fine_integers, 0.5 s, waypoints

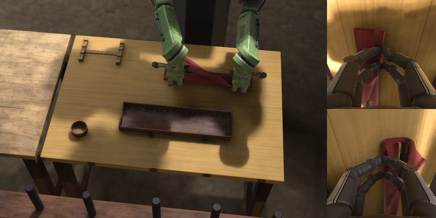R 451 -59 34, -27 0 -96, -96 0 27, 0, tips 18 -6 146, 18 7 147, -18 9 146, -18 -4 146. L 452 191 33, -27 0 -96, 96 0 -27, 0, tips 18 5 147, 18 -10 147, -18 -8 147, -18 7 148. Base. Camera 1654 54 1589, -56 -8 -83, -13 99 -1
45072,-5949,3424,20778,-20756,-2867,0,1849,-578,14633,1842,666,14691,-1842,897,14640,-1842,-373,14616,45247,19112,3311,-20795,-20749,2907,0,1821,492,14695,1842,-966,14700,-1842,-823,14735,-1842,677,14782,0,0,0

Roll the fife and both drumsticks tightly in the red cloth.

45066,-5987,2984,20736,-20722,-2933,15,1849,-283,14434,1842,76,14432,-1842,427,14475,-1842,76,14462,45324,19067,2952,-20765,-20708,2939,0,1822,-1332,13694,1842,1657,13286,-1842,1849,13185,-1842,-2095,13117,8,22,0
